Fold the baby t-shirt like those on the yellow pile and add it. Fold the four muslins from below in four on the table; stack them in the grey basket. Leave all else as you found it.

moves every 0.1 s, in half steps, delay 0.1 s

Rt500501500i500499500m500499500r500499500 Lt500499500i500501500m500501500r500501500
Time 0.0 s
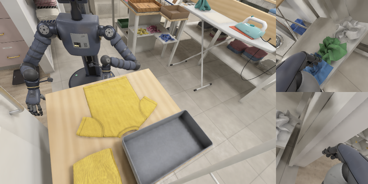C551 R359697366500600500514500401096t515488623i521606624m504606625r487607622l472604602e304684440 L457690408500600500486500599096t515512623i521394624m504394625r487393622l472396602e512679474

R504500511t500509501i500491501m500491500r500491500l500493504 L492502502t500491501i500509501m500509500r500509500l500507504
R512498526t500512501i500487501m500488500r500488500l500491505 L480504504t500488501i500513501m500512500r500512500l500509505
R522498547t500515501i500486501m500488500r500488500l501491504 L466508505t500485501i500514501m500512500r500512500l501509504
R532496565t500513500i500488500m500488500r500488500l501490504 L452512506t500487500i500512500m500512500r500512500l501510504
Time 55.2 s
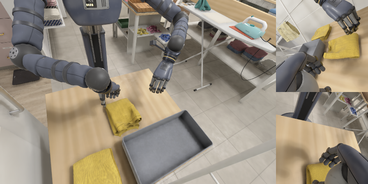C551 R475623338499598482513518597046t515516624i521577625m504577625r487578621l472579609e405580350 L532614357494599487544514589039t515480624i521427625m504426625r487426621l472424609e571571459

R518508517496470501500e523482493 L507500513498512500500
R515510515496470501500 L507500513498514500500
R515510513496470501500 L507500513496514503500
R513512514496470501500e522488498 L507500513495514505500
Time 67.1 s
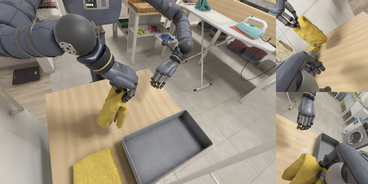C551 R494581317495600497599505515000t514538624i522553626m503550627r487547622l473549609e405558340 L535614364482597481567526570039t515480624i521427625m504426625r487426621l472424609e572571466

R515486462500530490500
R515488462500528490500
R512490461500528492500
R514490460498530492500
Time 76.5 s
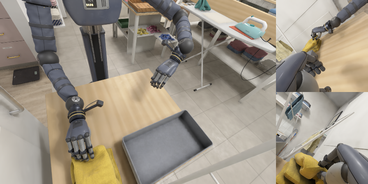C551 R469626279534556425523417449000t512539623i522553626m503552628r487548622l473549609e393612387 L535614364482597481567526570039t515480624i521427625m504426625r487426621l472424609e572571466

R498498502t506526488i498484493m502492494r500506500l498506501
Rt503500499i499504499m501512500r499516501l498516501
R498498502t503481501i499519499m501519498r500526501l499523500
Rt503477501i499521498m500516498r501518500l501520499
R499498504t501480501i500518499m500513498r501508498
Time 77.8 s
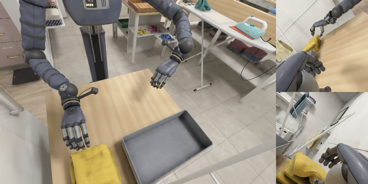C551 R463620290533567433530426440040t515519624i521574625m504575625r487575621l472577609e376608385 L535614364482597481567526570039t515480624i521427625m504426625r487426621l472424609e572571466

R499466533529500512500
R503466524529500512500
R503466514529498514500
R504468507529498514500
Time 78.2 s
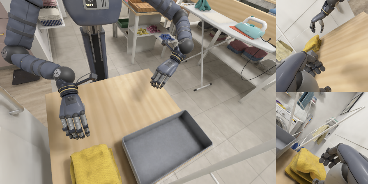C551 R462614298525582449536443426040t515519624i521574625m504575625r487575621l472577609e368599374 L535614364482597481567526570039t515480624i521427625m504426625r487426621l472424609e572571466

R505468505527500513500
R505466505527500513500
R505468505527500513500e525466454
R505468503527500513500
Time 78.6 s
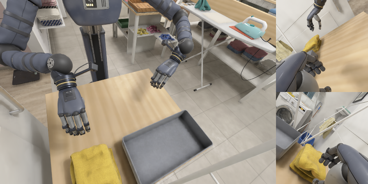C551 R463607300516593467542463417040t515519624i521574625m504575625r487575621l472577609e371592364 L535614364482597481567526570039t515480624i521427625m504426625r487426621l472424609e572571466

R504474499523500512500
R504480499516500507500
R502490500509500504500
hold
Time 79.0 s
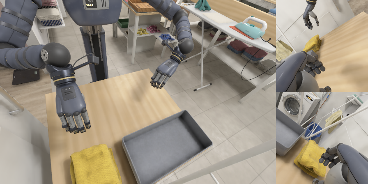C551 R463602301508598483544481412040t515519624i521574625m504575625r487575621l472577609e377587357 L535614364482597481567526570039t515480624i521427625m504426625r487426621l472424609e572571466

hold
hold
Rt502501500i500502500
Rt523512499i501512501m500508502r500503501
Rt546533489i503540493m500529504r499519501l498507499
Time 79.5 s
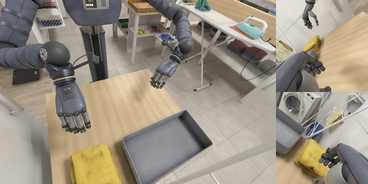C551 R463602301508598484544483412040t516519624i521574625m504575625r487575621l472577609e377586356 L535614364482597481567526570039t515480624i521427625m504426625r487426621l472424609e572571466

Rt549552472i505556480m500561490r497542495l495516497
Rt525562458i505550474m500562478r496555483l491532488
Rt494555460m500543476r497542481l490537478
Rt486532476i501512489
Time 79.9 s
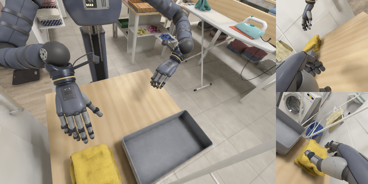C551 R463602301508598484544483412047t572570599i526631608m504633618r484618617l467596605e377586356 L535614364482597481567526570039t515480624i521427625m504426625r487426621l472424609e572571466

Rt493512490i500505495m500507493r499510491
Rt494504498r499508492l500504496
R501502496
R505512483495500497500t495501501
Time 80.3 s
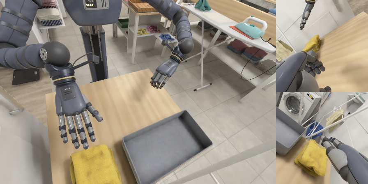C551 R463601301508598484544482412031t560602574i527643597m504652603r483641602l460622586e377586356 L535614364482597481567526570039t515480624i521427625m504426625r487426621l472424609e572571466

R510522469491500494500t499501500
R515536454486500493500
R517546445482500491500
R519552445480500492500
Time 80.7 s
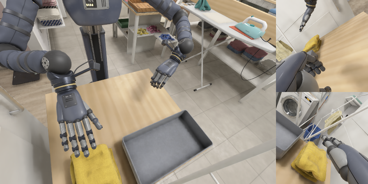C551 R465606294511597478543476413029t556604574i527644597m504653602r482645597l461623585e378588357 L535614364482597481567526570039t515480624i521427625m504426625r487426621l472424609e572571466

R518554449480500490500
R517556454482500490500
R516558458482500490500
R515560462480500490500
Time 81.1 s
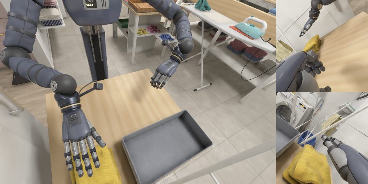C551 R470617282517592466541461418029t556604574i527644597m504653602r482645597l461623585e382593361 L535614364482597481567526570039t515480624i521427625m504426625r487426621l472424609e572571466

R515562464482500491500
R514566469484502493500e541524520
R513562475489500494500
R509550484493500497500
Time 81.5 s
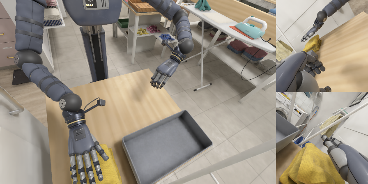C551 R473630274523586454538449423029t556604574i527644597m504653602r482645597l461623585e390598365 L535614364483597481567526570039t515480624i521427625m504426625r487426621l472424609e572571466

R504534491496500499500
R502522498498500498500
R500516500
R500518498
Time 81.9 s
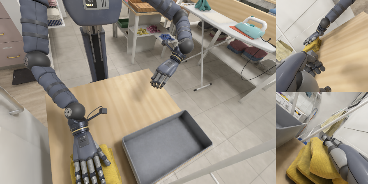C551 R474638272524584451538446425029t556604574i527644597m504653602r482645597l461623585e395601368 L535614364482597481567526570039t515480624i521427625m504426625r487426621l472424609e572571466

R500524498
R500526500
R500524500
R500520500
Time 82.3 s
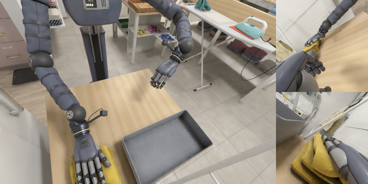C551 R475643271525584451538445425029t556604574i527644597m504653602r482645597l461623585e398602369 L535614364482597481567526570039t515480624i521427625m504426625r487426621l472424609e572571466

R500512502
hold
Rt499500501
Rl499500500
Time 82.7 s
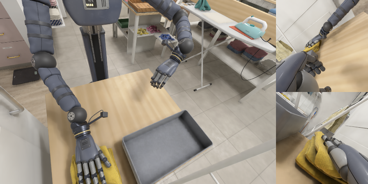C551 R475646272525584451538445425029t556604574i527644597m504653602r482645597l461623585e400603370 L535614364482597481567526570039t515480624i521427625m504426625r487426621l472424609e572571466

Rt500500501
hold
Rt499500500
hold
R500504498t500500499l500499500
R500506498
R500508500t501500500
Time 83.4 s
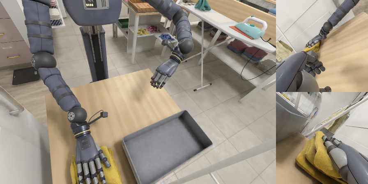C551 R475646272524584451538445425029t554604574i527644597m504653602r482645597l460623585e400603370 L535614364482597481567526570039t515480624i521427625m504426625r487426621l472424609e572571466

R500510500
R500510500t501499501
R500508500
R500508500
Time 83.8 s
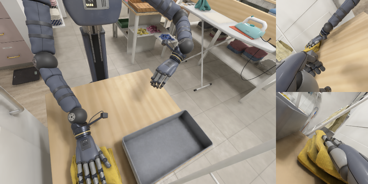C551 R475648272525584451538445425029t555604574i527644597m504653602r482645597l460622585e401603371 L535614364482597481567526570039t515480624i521427625m504426625r487426621l472424609e572571466

hold
Rt501500500i500499500
Rl501500501
hold
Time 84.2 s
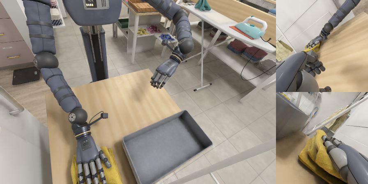C551 R475648272525584451538445425030t556604575i527644597m504653602r482645597l460623585e402603371 L535614364482597481567526570039t515480624i521427625m504426625r487426621l472424609e572571466

hold
Rt501500500
hold
Rt502499500i500500501l499500500
Rt500500501
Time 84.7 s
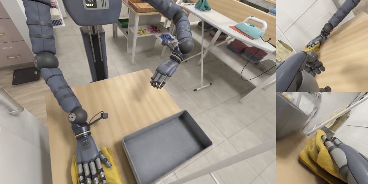C551 R475649272525584451538445425030t557603574i527643596m504653602r482645597l461623585e402603371 L535614364482597481567526570039t515480624i521427625m504426625r487426621l472424609e572571466

Rt501500500
Ri501499501
hold
Rt498500500
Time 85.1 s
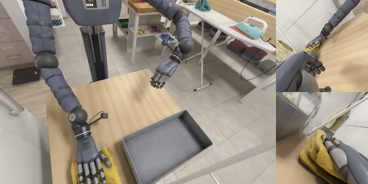C551 R475649272525584451538445425030t558603574i527643597m504653602r482645597l460623585e402603371 L535614364482597481567526570039t515480624i521427625m504426625r487426621l472424609e572571466

hold
Rt498500501l500499501
Rt499500501
hold
Ri499500500
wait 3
